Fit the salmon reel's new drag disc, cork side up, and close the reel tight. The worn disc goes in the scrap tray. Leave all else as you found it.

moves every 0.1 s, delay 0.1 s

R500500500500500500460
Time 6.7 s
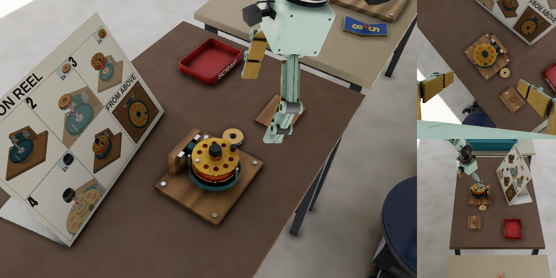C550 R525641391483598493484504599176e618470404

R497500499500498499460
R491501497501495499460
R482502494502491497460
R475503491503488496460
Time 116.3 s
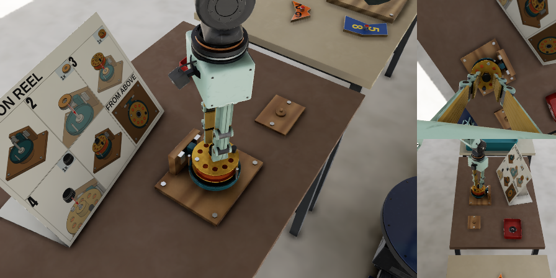C550 R504658383500600500469500595038e592497396

R500501500500480500500
R500500500500465500500
R500500500500459500500
R500500500500459500500
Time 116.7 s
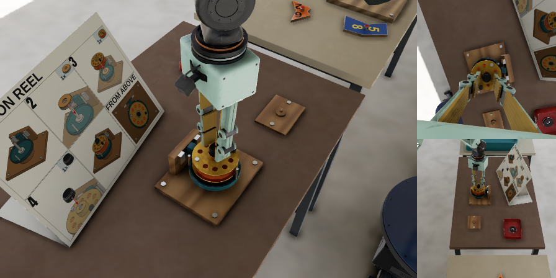C550 R504658383500600500433500574038e592497396

R500500500500458500500
R500500500500458500500
R500500500500459500500
R500500500500459500500
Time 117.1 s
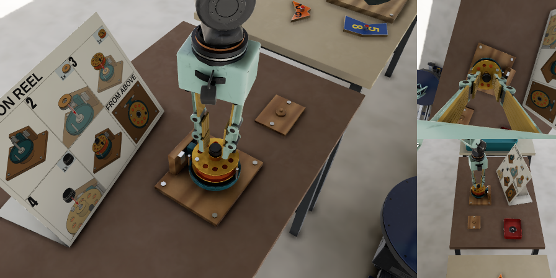C550 R504658382500600500404500529038e592497396

R500500500500459500500
R500500500500459500500
R500500500500459500500
R500500500500459500500
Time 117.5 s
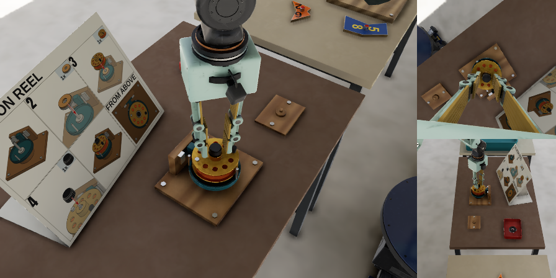C550 R504658382500600500405500470038e592497396

R500500500500459500500
R500500500500458500500
R500500500500458500500
R500500500500459500500
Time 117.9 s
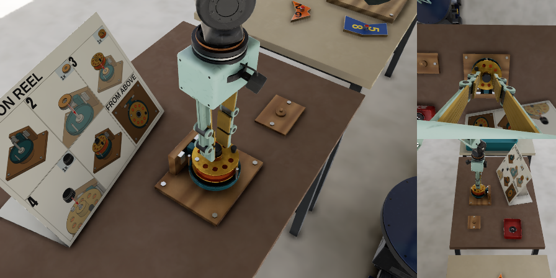C550 R504658382500600500439500420038e592497396

R500500500500459500500
R500500500500459500500
R500500500500459500500
R500500500500459500500
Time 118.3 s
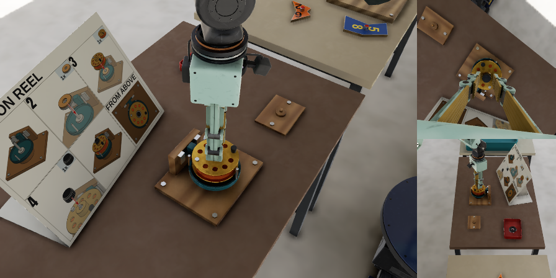C550 R504658382500600500495500400038e592497396

R500500500500459500500
R500500500501459500500
R500500500501458500500
R500500500500458500500
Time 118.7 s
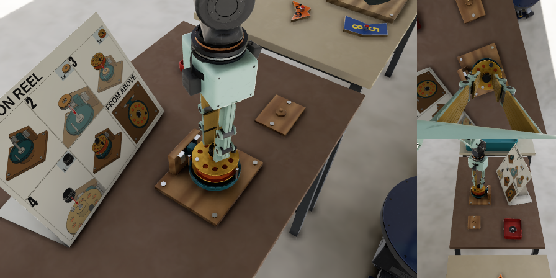C550 R504658382500600500553500415038e592497396

R500500500500459500500
R500500500500459500500
R500500499500459500500
R500500500500459500500
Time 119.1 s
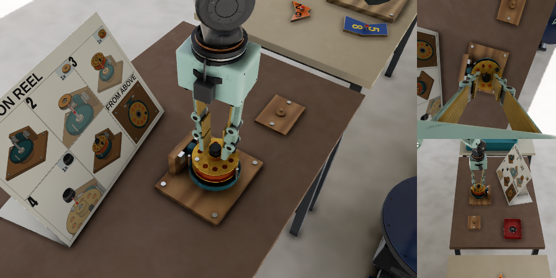C550 R504659382500600500595500468038e592497396

R500500500500459500500
R500500500500459500500
R500500500500459500500
R500500500500458500500
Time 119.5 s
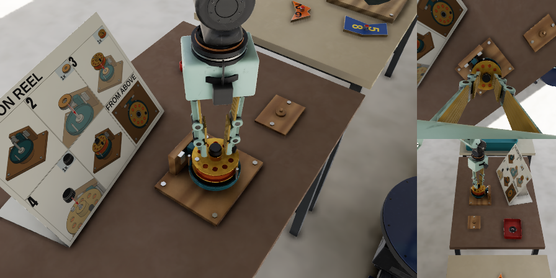C550 R504659382500600500598500520038e592497396

R500499500500459500500
R500499500500459500500
R500500500500459500500
R500501500500459500500
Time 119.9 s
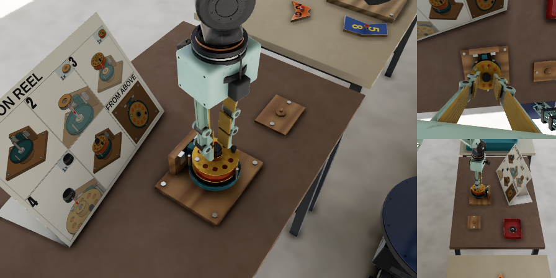C550 R504658382500600500569500572038e592497395

R500500500500459500500
R500500500499458500500
R500500500499462500500
R500500501500477500500
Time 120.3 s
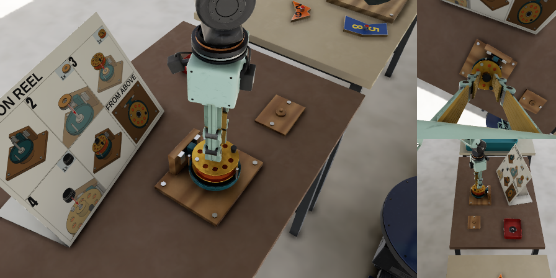C550 R504658382500600500515500599038e592497396

R500500500
hold
hold
R500499500500501500462
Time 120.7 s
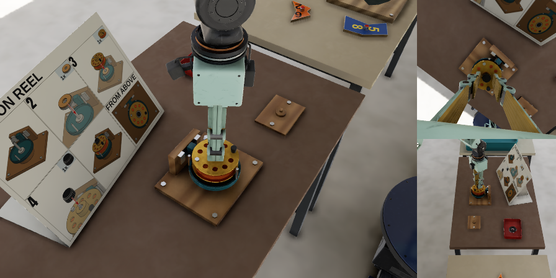C550 R504659382500600500502500600038e592497396

hold
R500500500500500500500
hold
hold
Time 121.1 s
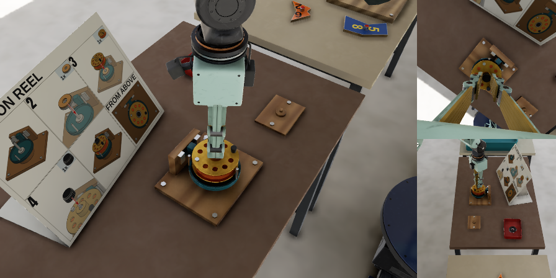C550 R504658382500600500503500600024e592497396

hold
R500501500500504500500
R500501500500518500500
R500501500500533500500
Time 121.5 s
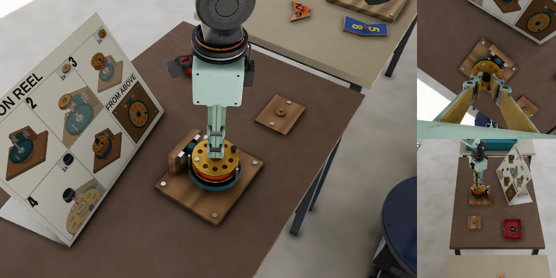C550 R504658382500600500508500600024e592497396

R500501500500541500500
R500501500500542500500
R500501500500541500500
R500501500500541500500
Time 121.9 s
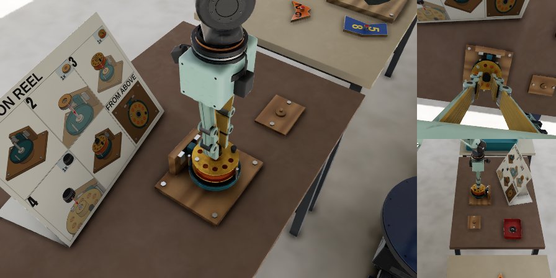C550 R504658382500600500561500579024e592497396

R500501500500542500500
R500501500500542500500
R500501501500541500500
R500501501500541500500
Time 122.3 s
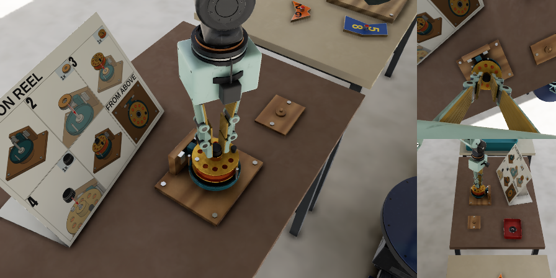C550 R504658382500600500595500530024e592497396

R500501501500542500500
R500501500500542500500
R500501500500541500500
R500501500500541500500
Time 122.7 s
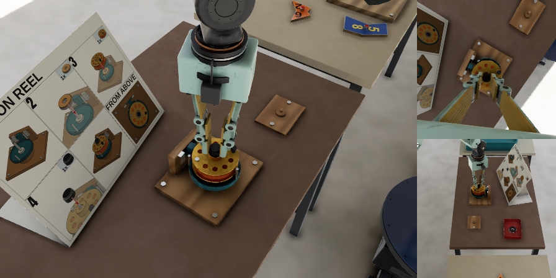C550 R503658382500600500595500470024e592497396

R500501501500541500500
R501501501500541500500
R501501501500541500500
R501501500500541500500
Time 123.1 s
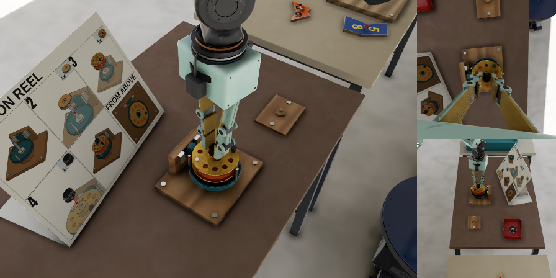C550 R503658382500600500561500421024e592497396

R501501500500541500500
R501501500500542500500
R501501500500542500500
R501501500500541500500
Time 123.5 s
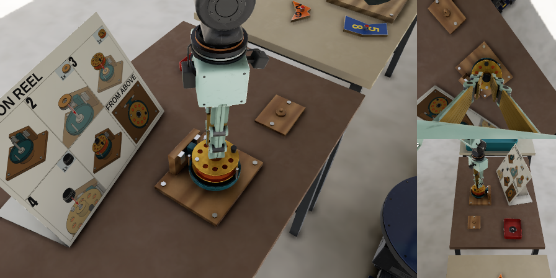C550 R503658382500600500505500400024e592497396

R501501500500541500500
R501501500500541500500
R501501500500541500500
R501501500499541500500
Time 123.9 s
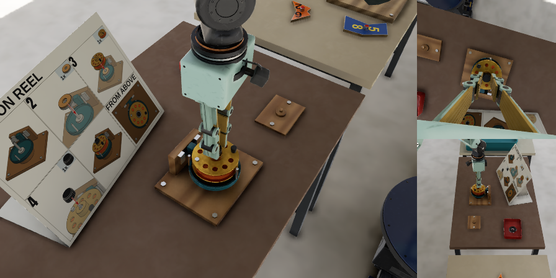C550 R503658382500600500448500415024e592497396

R501501500499541500500
R501501500500541500500
R500501500500541500500
R500501500499541500500
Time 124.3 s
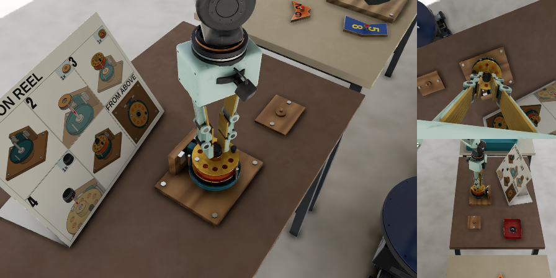C550 R503658383500600501408500460024e592497396

R500501500499542500500
R500501500500542500500
R500501500500541500500
R500501500500541500500
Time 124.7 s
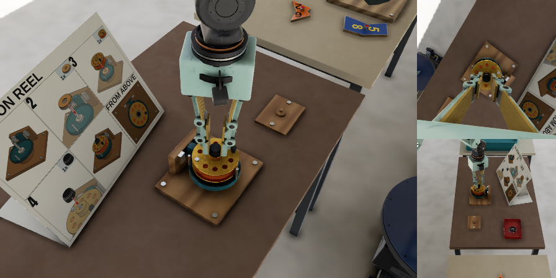C550 R504658383500600500404500527024e592497396

R500501500500541500500
R500501500500542500500
R500501500500541500500
R500500500500541500500
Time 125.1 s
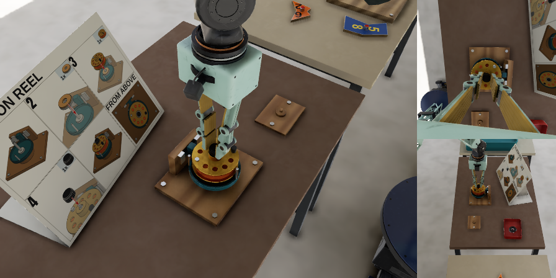C550 R504659383500600500431500572024e592497396

R500500500500539500500
R500500500500525500500
hold
hold
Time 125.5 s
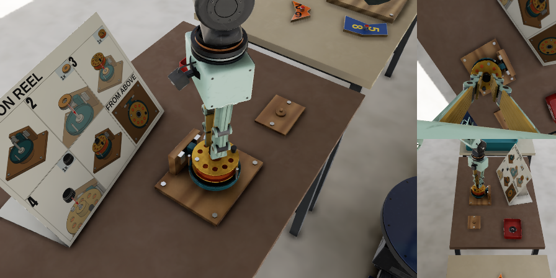C550 R504659382500600500469500595024e592497396

hold
R500500500500500500514
hold
hold
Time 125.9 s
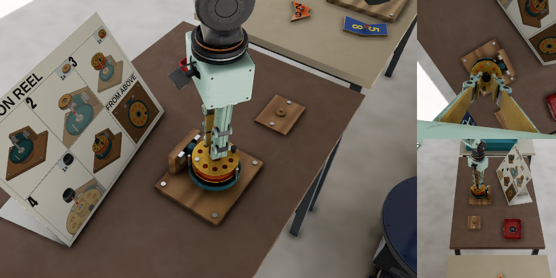C550 R504659382500600500469500595030e592497396

hold
R500500500500491500500
R500500500500475500500
R500500500500463500500
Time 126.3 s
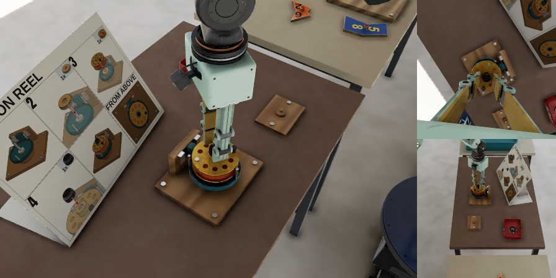C550 R504659383500600500454500589038e592497396

R500500500500458500500
R500500500500458500500
R500500500500459500500
R500500500500459500500
